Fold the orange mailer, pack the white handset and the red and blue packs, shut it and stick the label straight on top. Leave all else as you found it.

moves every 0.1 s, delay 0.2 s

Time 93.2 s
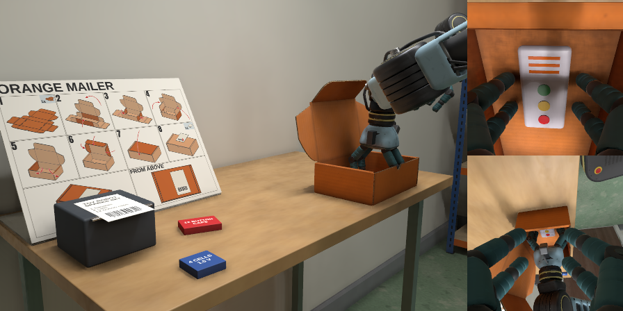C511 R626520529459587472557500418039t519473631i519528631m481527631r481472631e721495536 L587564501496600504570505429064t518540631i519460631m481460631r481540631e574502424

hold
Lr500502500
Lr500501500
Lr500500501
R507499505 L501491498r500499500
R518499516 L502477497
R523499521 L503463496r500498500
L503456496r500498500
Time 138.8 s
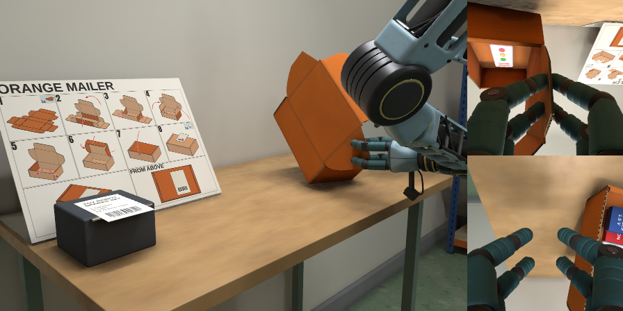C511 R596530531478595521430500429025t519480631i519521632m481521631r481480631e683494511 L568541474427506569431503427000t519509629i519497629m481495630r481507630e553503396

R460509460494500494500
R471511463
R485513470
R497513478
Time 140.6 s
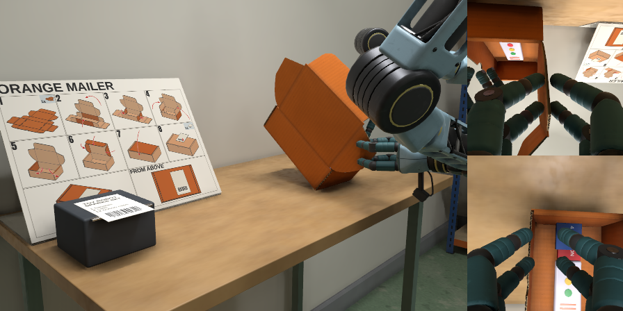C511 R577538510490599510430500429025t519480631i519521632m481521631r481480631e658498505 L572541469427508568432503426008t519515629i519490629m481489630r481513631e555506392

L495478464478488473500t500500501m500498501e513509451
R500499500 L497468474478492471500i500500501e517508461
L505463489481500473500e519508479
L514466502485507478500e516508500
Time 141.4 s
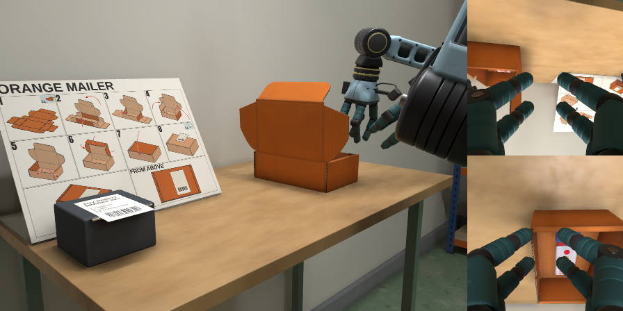C511 R577537510490599510430500429025t519480631i519521632m481521631r481480631e658498505 L576528453442568544440500420025t519520631i519480631m481479631r481521631e563512372

L523513524
L513518514
R501501498 L505523506501501500500
R502501497500500499500 L499525503
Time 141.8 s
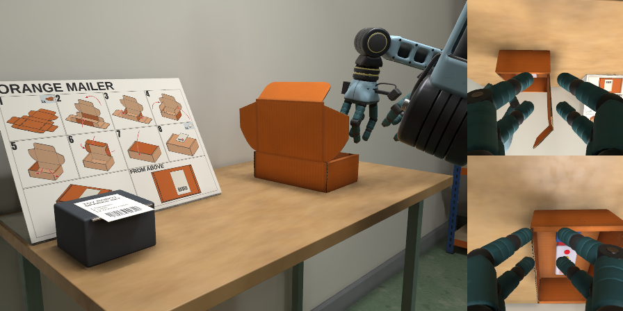C511 R577537510490599510430500429025t519480631i519521632m481521631r481480631e658498505 L586528464449571549431499428024t519520631i519480631m481479631r481521631e569514382

R502502497 L496525503
R502502497499500499500 L493523506
R502502498499500499500 L492520507
R503503497498500499500 L491517508
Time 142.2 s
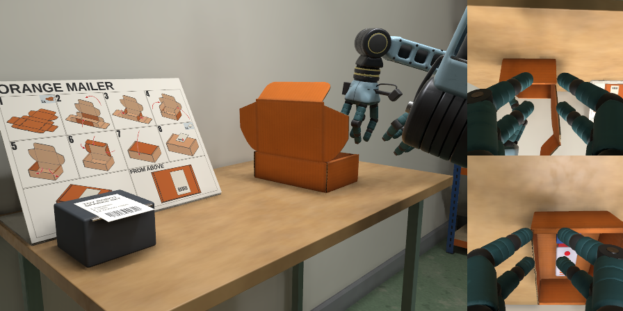C511 R577538509490599510430500429025t519480631i519521632m481521631r481480631e658498504 L587536467449571549430500428024t519520631i519480631m481479631r481521631e569515381

R503504497498500498500 L494515505
R504505496498500498500 L498514502
R504506496498500498500 L501514498
R504507495498500498500 L503514496
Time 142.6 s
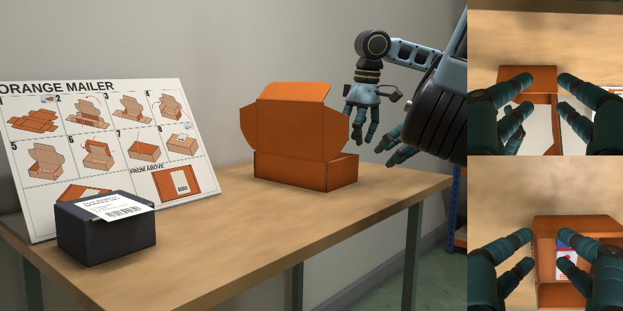C511 R578539509492599508430500429025t519480631i519521632m481521631r481480631e658499504 L584543470449571549430500428024t519520631i519480631m481479631r481521631e568515381

R504507496498500498500 L504513495
R503507496498500498500 L505511494
R502506497498500498500 L509502488
R502505498498500498500 L510492481
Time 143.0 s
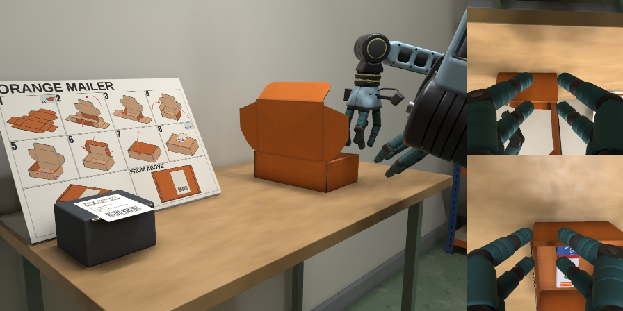C511 R579542508494600505430500429025t519480631i519521632m481521631r481480631e658499504 L584548469449571550430500429024t519520631i519480631m481479631r481521631e569515379

R502505498498500498500 L503482474e491497485
R502506498498500498500 L494479472
R502507498498500498500 L491484479
R501507498498500498500 L494491489
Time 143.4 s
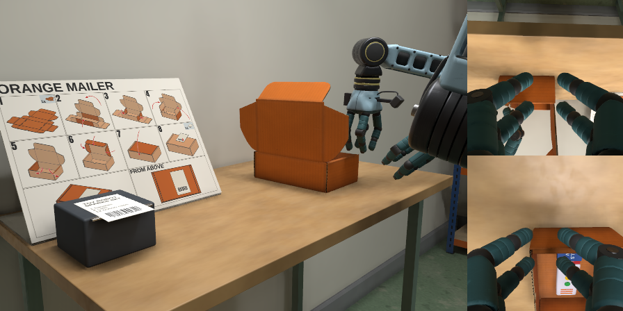C511 R580543507496600503430500429025t519480631i519521632m481521631r481480631e657500503 L587547465450571550430500429024t519520631i519480631m481479631r481521631e569515376

R502506498
R502506499499500498500
R502505499
R501504499
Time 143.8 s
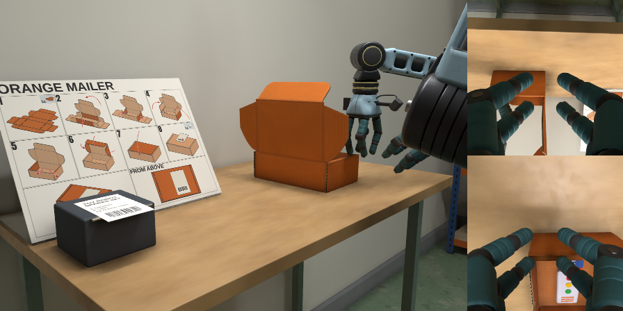C511 R580546506499600501430500429025t519480631i519521632m481521631r481480631e657500503 L584542458450571550430500429024t519520631i519480631m481479631r481521631e565513372

R501504499
hold
L500500500
R502504500m500502501
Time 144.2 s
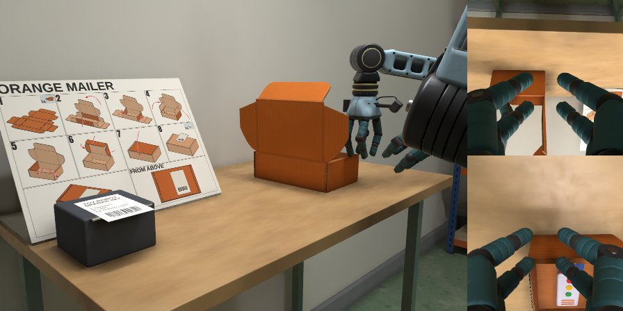C511 R580547506499600500430500429025t519480631i519521632m481519630r481480631e657500502 L584542458449571550430500429024t519520631i519480631m481479631r481521631e565513372

hold
hold
R502503500500500499500
Rm500502502
Rm500503502
L501500501
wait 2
Rm500503502
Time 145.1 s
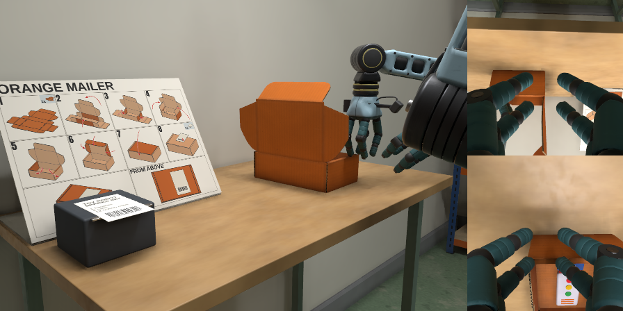C511 R580547506499600500430499429025t519480631i519521632m481520631r481480631e657500502 L584542458449571550430500429024t519520631i519480631m481479631r481521631e565513372

hold
R502501499t500494500i500505500m500509502r500494500 Lt500506500i500494500m500494500r500506501
R503488500500499499500t500493500i500507500m500512502r500493500 Lt500507500i500493500
R506474502500496500500m500513502 Lm500494500
R518466509500487505500m500508500 Lr500503500
R530469514501479508500m500500499
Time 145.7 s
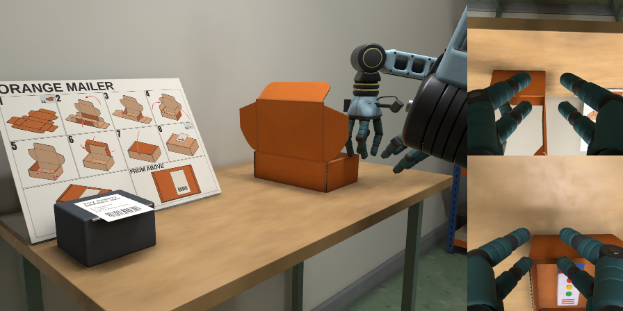C511 R581547506499600500430500428033t519475631i519524632m481524632r481476631e657500503 L584542459449571550430500429033t519525631i519476631m481475631r481525631e566514372

R528480513501481508500m500496499 Le483492512
Rm500496499 Le468484526
Le459476537
Le460472541
